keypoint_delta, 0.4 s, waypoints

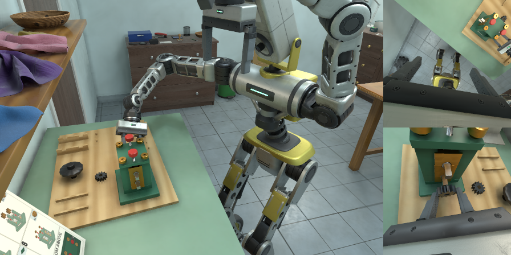R -229 594 803, 2 67 -74, -90 -31 -31, 41. L 76 181 597, 0 100 0, -64 0 77, 110. Base. Camera 1486, 0 51 86, 100 0 0

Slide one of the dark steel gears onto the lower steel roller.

R502500492491497497509503503 L500500500 B500500500
